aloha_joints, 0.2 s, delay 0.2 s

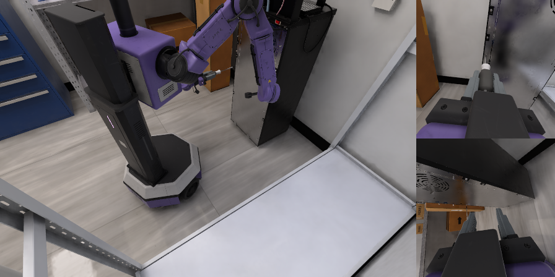R joints 145 25 -45 123 -100 76 57, 440 -445 707, 80 31 -50, -21 -64 -74, 47. L joints 38 25 95 80 -85 53 -73, 585 4 559, 92 -39 0, -39 -92 -5, 29. Torso joints 511. Base. Camera -403 -727 1312, 51 41 -76, 60 -80 -3
[0.657, 0.435, 1.659, 1.403, -1.488, 0.932, -1.279, 0.31, 2.532, 0.435, -0.782, 2.148, -1.748, 1.325, 0.999, 0.50, 0.511, 0.000, 0.000, 0.000]

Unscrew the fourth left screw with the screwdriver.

[0.671, 0.415, 1.657, 1.370, -1.485, 0.921, -1.263, 0.21, 2.532, 0.435, -0.782, 2.148, -1.749, 1.325, 0.998, 0.50, 0.511, 0.000, 0.000, 0.000]
